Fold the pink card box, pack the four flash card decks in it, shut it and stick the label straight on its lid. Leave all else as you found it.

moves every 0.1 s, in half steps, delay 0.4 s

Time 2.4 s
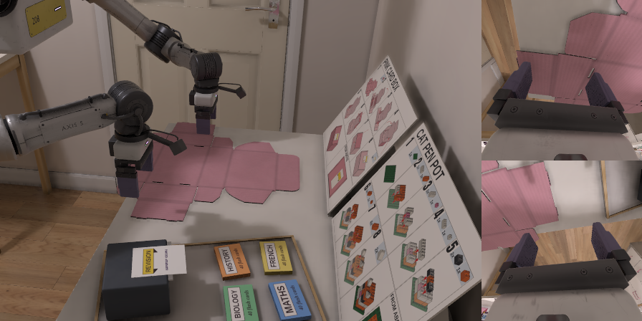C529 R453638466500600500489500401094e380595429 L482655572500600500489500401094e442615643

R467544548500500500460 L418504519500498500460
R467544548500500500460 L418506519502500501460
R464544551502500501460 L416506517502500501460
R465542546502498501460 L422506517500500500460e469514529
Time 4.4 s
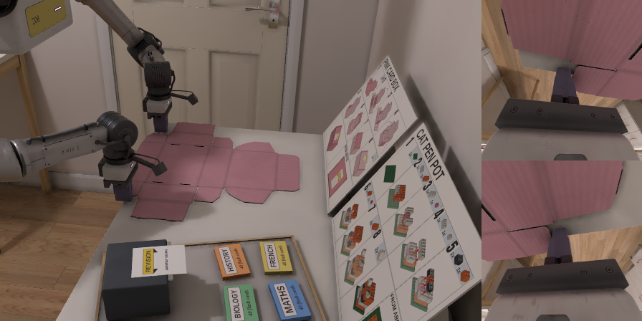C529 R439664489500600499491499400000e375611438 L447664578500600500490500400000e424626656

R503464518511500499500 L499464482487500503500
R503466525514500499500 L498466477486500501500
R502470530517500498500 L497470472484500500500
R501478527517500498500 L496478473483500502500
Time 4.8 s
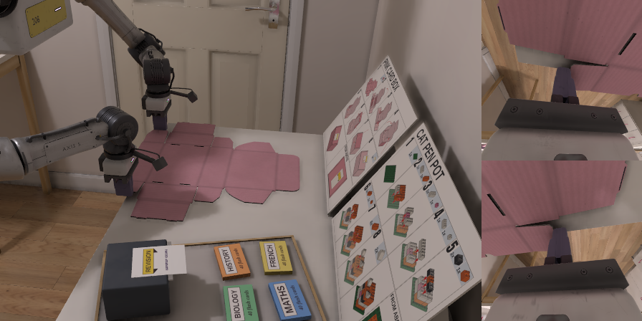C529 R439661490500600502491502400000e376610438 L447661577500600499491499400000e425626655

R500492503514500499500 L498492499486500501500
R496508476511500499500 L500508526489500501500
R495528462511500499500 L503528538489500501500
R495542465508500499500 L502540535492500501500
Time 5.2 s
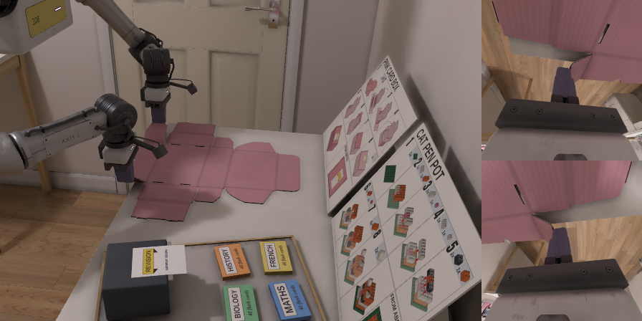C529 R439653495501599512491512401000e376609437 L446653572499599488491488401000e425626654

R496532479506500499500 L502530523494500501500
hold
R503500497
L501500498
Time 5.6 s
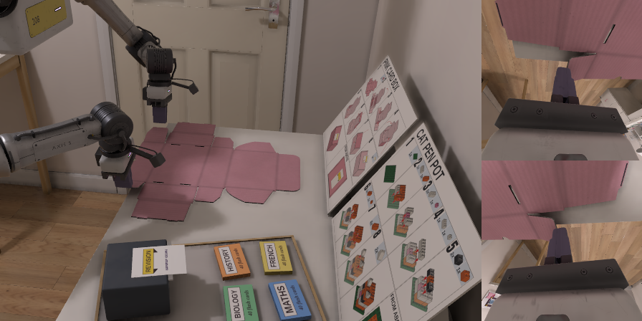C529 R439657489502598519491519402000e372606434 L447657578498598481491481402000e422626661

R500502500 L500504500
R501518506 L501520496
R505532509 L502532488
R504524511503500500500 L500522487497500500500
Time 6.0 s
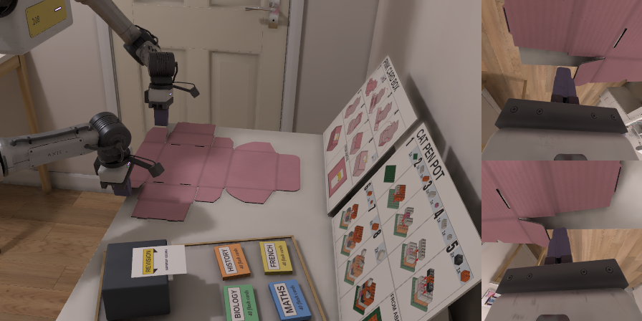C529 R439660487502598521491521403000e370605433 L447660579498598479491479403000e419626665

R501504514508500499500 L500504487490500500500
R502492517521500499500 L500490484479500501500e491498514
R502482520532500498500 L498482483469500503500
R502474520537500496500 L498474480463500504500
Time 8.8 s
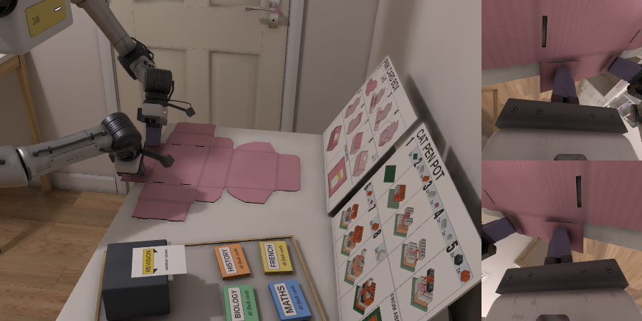C529 R442662515505587549492550414000e373619445 L445662551495587451492451413000e417633649

R504506498500504500500 L506504489498504499500
R503504500 L505504491
R503504500501502498500 L505504491
R504504498501504498500 L509504489497502500500
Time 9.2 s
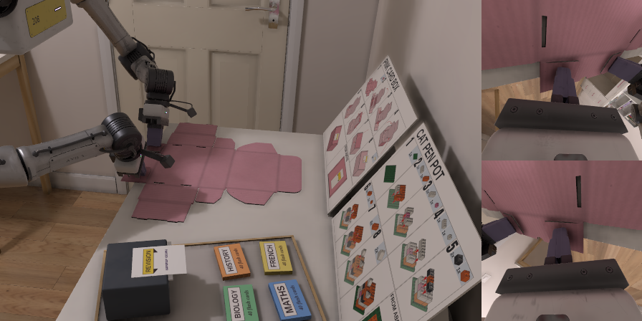C529 R443662514505587549490550414000e374618445 L446662551494587451491451413000e418633648

R504506498 L509504489497504500500
R503506500502504501500 L505504491
L503504493500504500500
R502506501500502500500 L503504493
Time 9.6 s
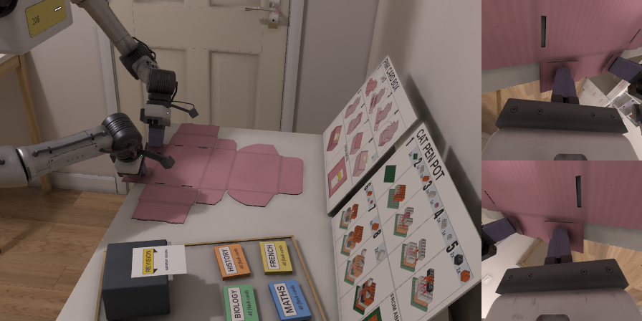C529 R443662514507587549489550414000e373618444 L448662550494587451489451414000e419632647

R502504501500502500500 L505504494497502500500
L504504495497502500500
R499506504501502498500 L504504495498502499500
R499506504501504498500 L503504497498502499500
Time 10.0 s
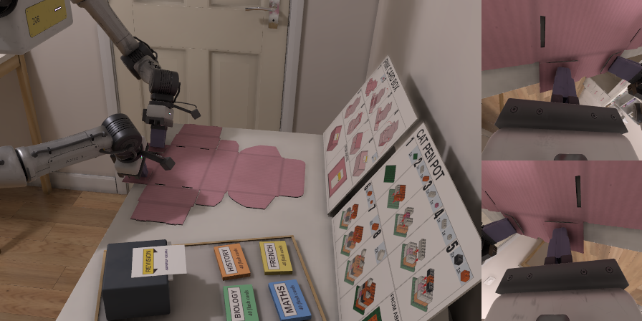C529 R444662513508587549487550414000e373618444 L449662549492587452487451414000e420632646

hold
R498506506 L501506498500502500500
hold
R496498505499500502500 L501498498
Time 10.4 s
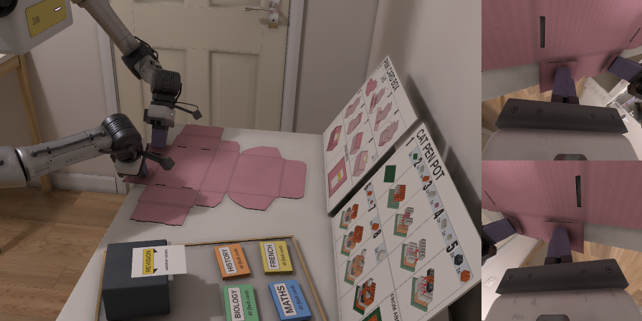C529 R444662513509587549486550414000e373619444 L449662549491587451485450414000e421632646

R493464505489500504500 L499462502510500498500
R492426501478500505500 L495424506522500495500
R498410490471500505500 L500410510531500494500
R505418481465500505500 L510418513536500493500
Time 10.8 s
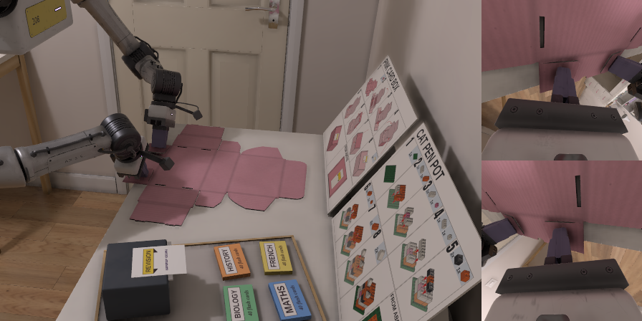C529 R444662514509587548485549414000e373619445 L450662549491587452485451414000e421631646

R528448466467500506500 L536448522533500494500
R553480450472500506500 L567478529527500496500
R572508440481500505500 L589508533521500496500e544460500
R583526436486500504500 L600524532515500497500
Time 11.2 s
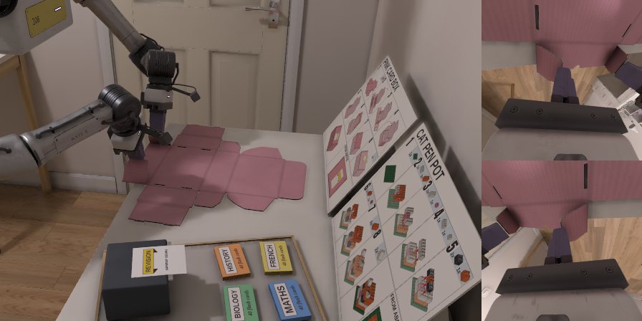C529 R443645512506595529483530406000e382615443 L450645551495595471483470406000e432625640

R584534434489500501500 L604534533511500499500
R586536436489500501500 L604534533511500499500
R587536434489500501500 L603534532513500497500
R588534432489500501500 L603532532511500496500
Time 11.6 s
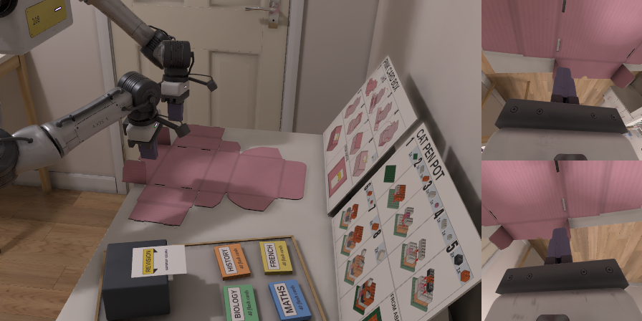C529 R457645500502599514482514403000e393611444 L467645557498599487483486402000e441617638

R587534434487500500500 L603532532511500496500
R580532439487500500500 L597532530510500498500
R550520461 L560520518507500498500
L519506505
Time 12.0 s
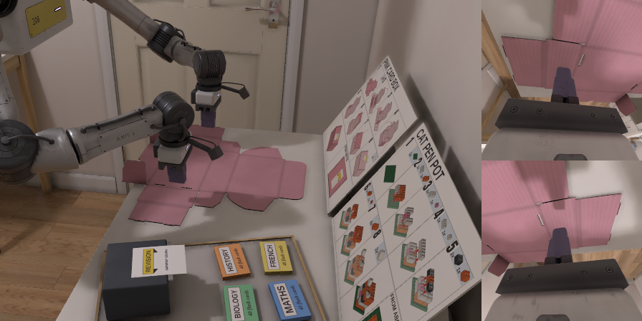C529 R476653486500600506482506402000e402609448 L490653564498600495482495402000e447611636

hold
hold
R502522504500498500500 L497520500
R502540507 L494540501498498499500
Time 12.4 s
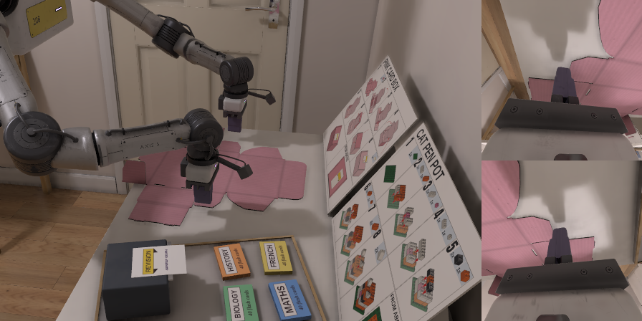C529 R487657477500600500482500402000e410608452 L503657569499600501482500402000e450607631

R499542507 L492542501
R499528504 L496528499
R502512507 L500512490
R504504514 L500502484
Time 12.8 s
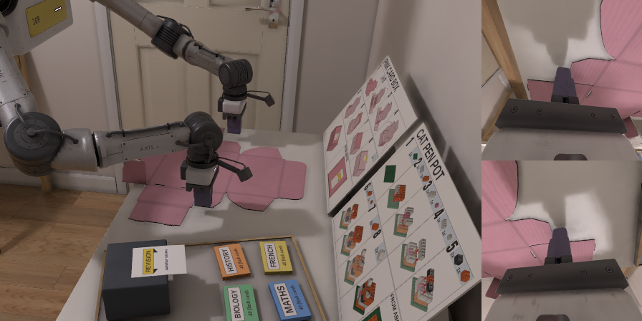C529 R487661478500600500483500401000e410609453 L503661569500600500483500401000e449609630

R504496514 L499494489
R503486513 L499484494
R502472510504500498500 L499472494497500500500
R503464513510500498500 L497464487492500501500e507488511
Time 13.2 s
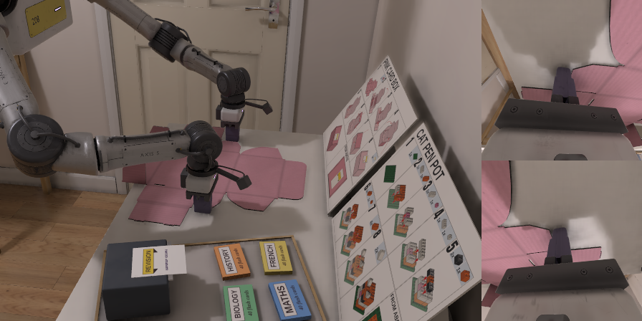C529 R487664479500600500483500401000e409610454 L502664568500600500483500401000e448610629

R503464518513498497500 L495464481487500503500
R504466524514498499500 L496466476485500503500
R503472528515500497500 L494472472485500503500
R504478527515500497500 L495478475485500503500
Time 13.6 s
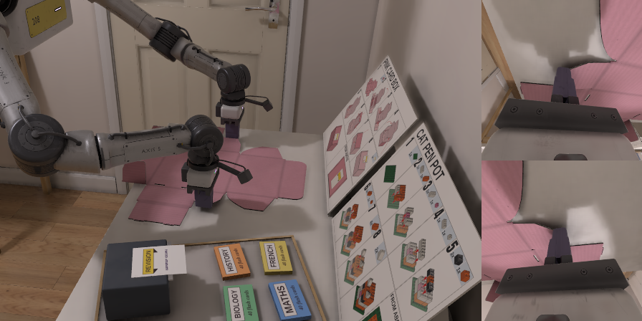C529 R487661481500600501483501401000e410610454 L502661567500600499484499401000e449609629

R500490503514500499500 L497490497486500501500
R495506478511500499500 L503506525489500501500
R492528462510500498500 L504528539490500502500
R493542464510500498500 L505542535490500502500
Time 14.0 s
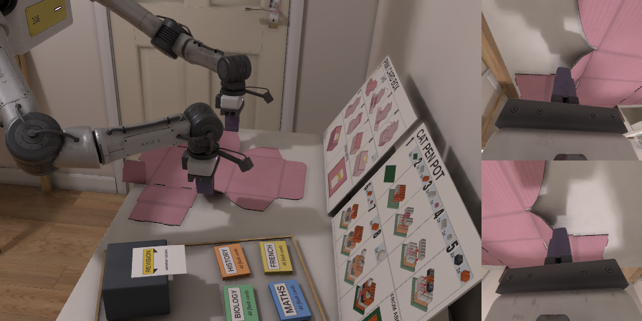C529 R488653485502599512483512402000e410609453 L501653562498599488484488402000e450608630

R496532479 L504532521494500501500
L502512507
hold
hold
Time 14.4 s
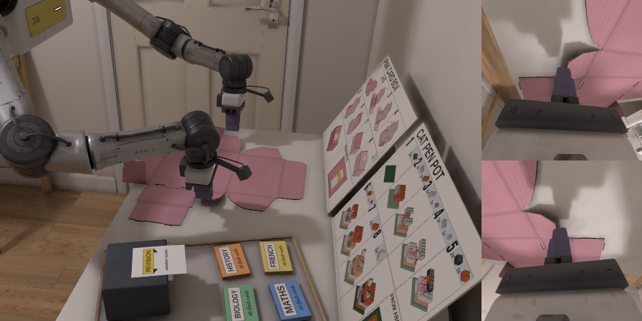C529 R487657480503598519484519403000e407609451 L502657567497598481484481403000e448610635

R502518504 L501518496
R504534508 L502534491
R504524514503500500500 L500524487496500502500
R504504514510500498500 L499504486490500502500
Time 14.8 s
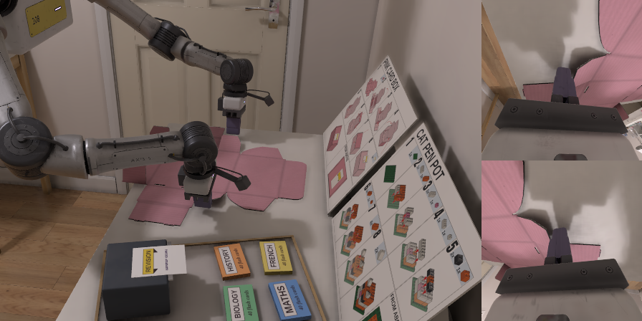C529 R487659478504598521484521404000e406610451 L502659569497598479484479404000e446611637

R503490515521500496500 L499488486479500504500
R503480515531500494500 L498480483469500503500
R503476518536500493500 L495476481465500505500
R503474525535500495500 L495474475464500507500
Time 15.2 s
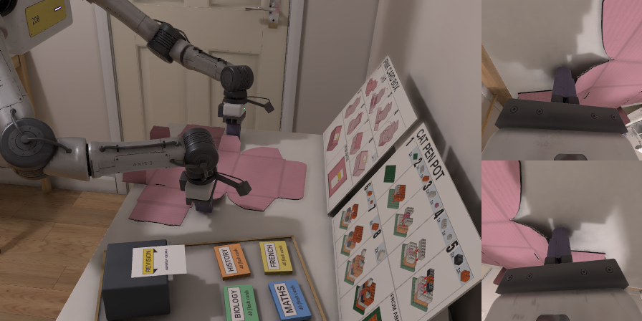C529 R488664481504597524484524404000e406612454 L502664566496597476484476404000e445613634

R504470534528500497500 L494470467471502505500
R508468538519500495500 L495468462482500503500
R510478542507500498500e508500506 L494478459
R508492545497500500500 L492492455501500498500
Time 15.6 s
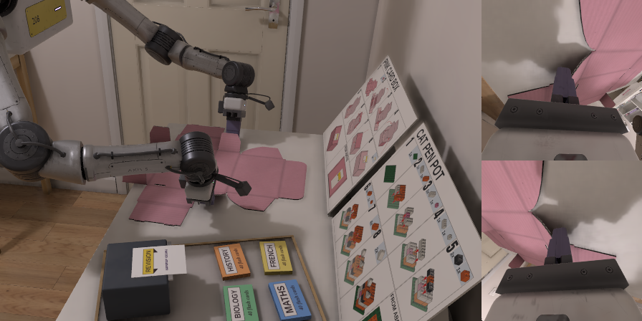C529 R489659485508588546485547413000e404614453 L501659562492588453486453413000e443615637

R508500548494500501500 L492502452507500498500
R506508546493500502500 L491508454508500499500
R506518543 L491516457
R506526541497500500500 L493524461503500500500
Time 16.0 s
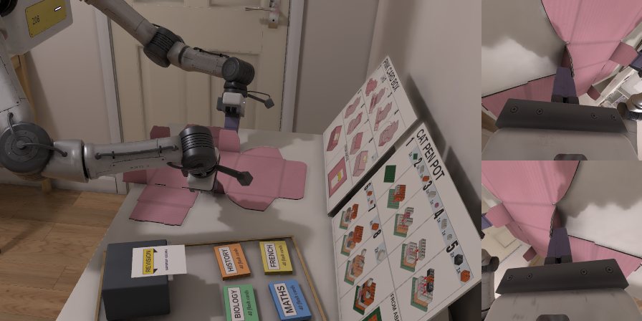C529 R490654492509584553486554417000e405614454 L500654555491584446486446417000e443616634

R505534532 L494534469
R504536524 L495536475
R501524514 L497524487
L498510496
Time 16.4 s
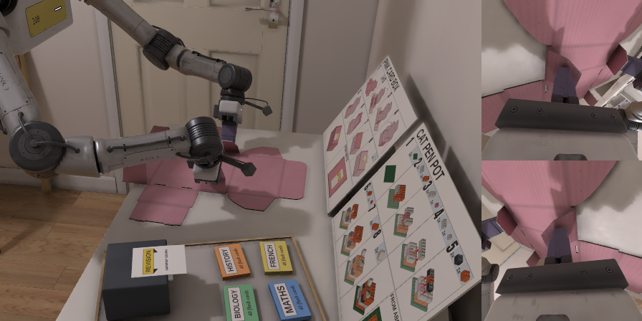C529 R492657503508586550486550415000e409616460 L499657544492586450486450415000e444615624

hold
hold
hold
hold
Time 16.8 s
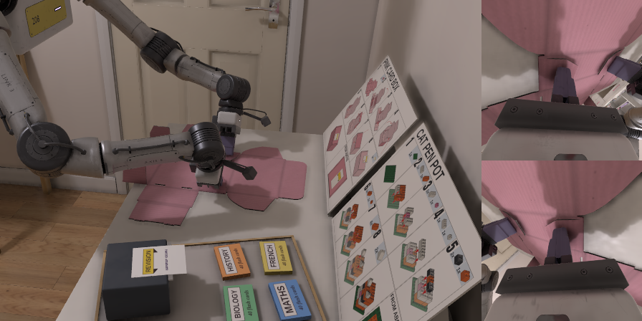C529 R492662506508587549486550415000e409618463 L498662541492587451486450415000e443616620

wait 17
R500500503499500502500 L498498499501500498500e507494503
R499466502490500502500 L500462500511500499500
R500428500480500502500 L499424504521500496500
R502412491471500505500 L502410510531500494500
R497420487467498506500 L499418514538504492510
R489438488468484502500 L476436514535518485508
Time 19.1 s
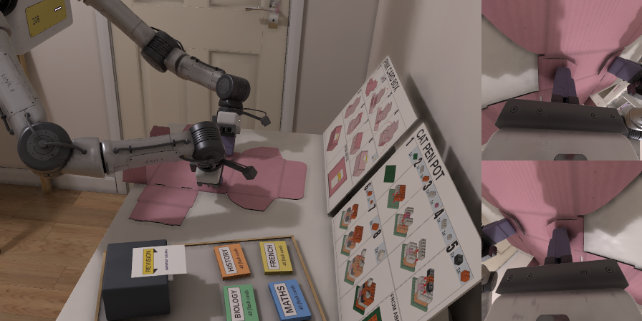C529 R492659506507588547485547413000e410617462 L498659541492588454486453413000e445614621

R481456492474470500500 L449458513532534480514
R473478499483458499500 L427480511529546474500
R470494502490450497500 L418492509524554470521
R469502503494446495500 L413500506521558471500
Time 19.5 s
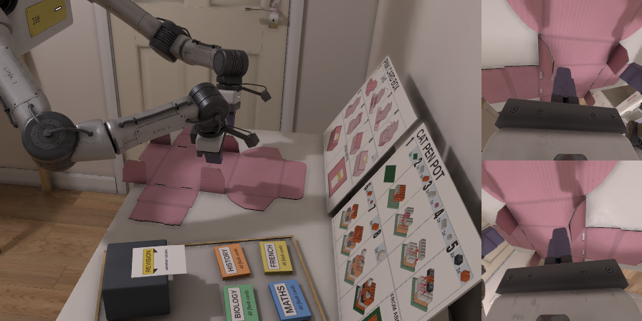C529 R492642504504597525489525404000e416609459 L496641543498597477478477405000e451605621

R469502503494446495500 L414502505520560472515
R470504502494446495500 L416504502521558474500e507492511
R473508504494446495500 L419510501523558472506e507490503
R475518508493446497500 L420520500523558472500e504494498
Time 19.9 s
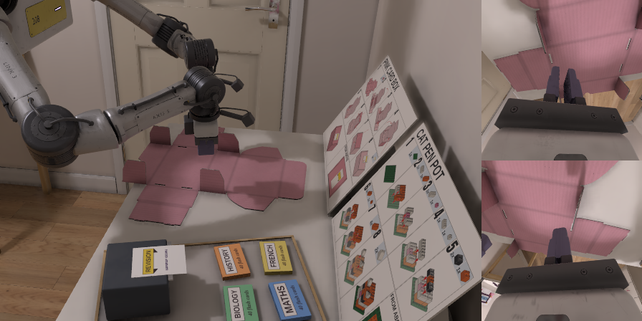C529 R485640504500599516524516404000e416606455 L479639545514599493441503419021e452605626

R477526512493446497500 L422528498520558472504e502496491
R482534516495446496500 L426536496520558472500
R485538516495446496500 L428540493521558471503
R486540517494448495500 L428542491521558471500
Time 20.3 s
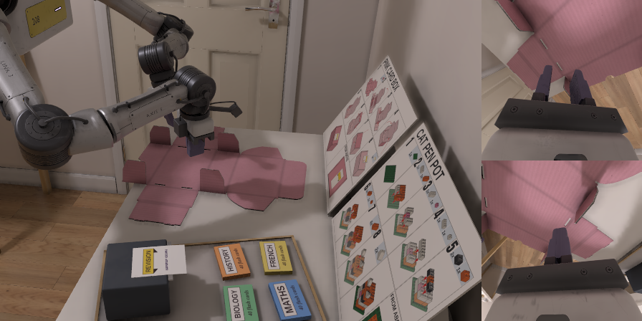C529 R479642505498599510561509421000e414605453 L461641546534594499416529454033e453604627

R485540519494448495500 L432540491520554475500
R485540519494446495500 L458526494511532486500
R489536517494450495500 L487508500504510495500
R494522511495470496500 L500500500
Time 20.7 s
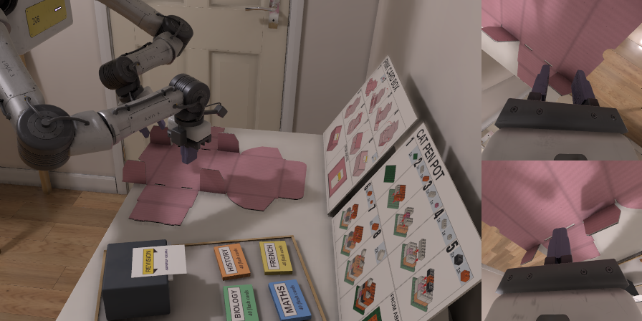C529 R476650509498600505587504451000e414605454 L445649544552585494415552498040e452604622

R499508504498490499500
hold
hold
R500522500500500500500 L503526500
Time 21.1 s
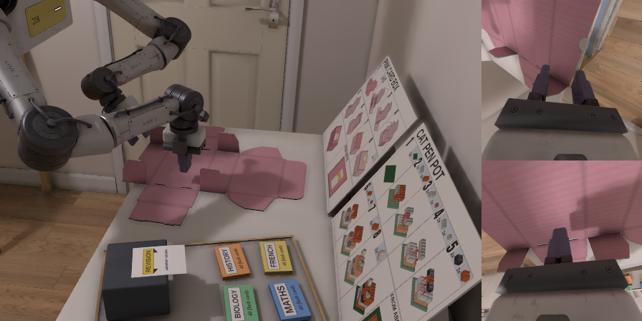C529 R473657512500600500598500483000e415606455 L440652544557582490420558514040e452604620

R498546499 L506552499
R497546500 L507560501e490514500
R499530502 L511550499
R500518500500500500500 L522530495
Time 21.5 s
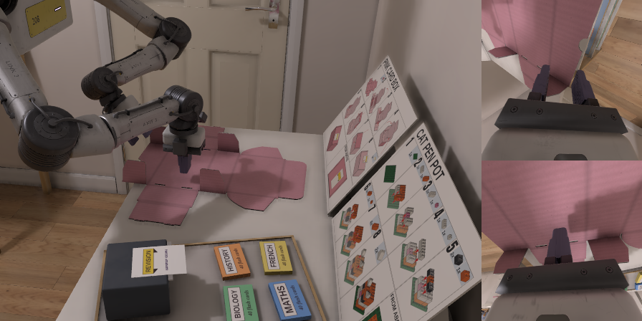C529 R473657512500600500599500483000e415607455 L440653543557582490419558513040e452604619

L523510498
L517482501
L510462500
L508452499
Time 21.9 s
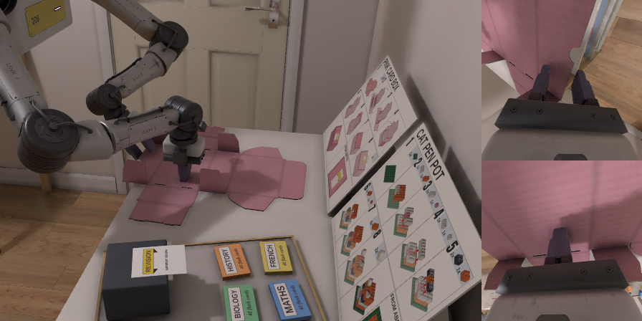C529 R473664512500600500599500484000e414609457 L443665543557582490419558513040e450607620

L515450497500500500495
L523456498501500506500
L527466496501500511493
L527480496504500521500
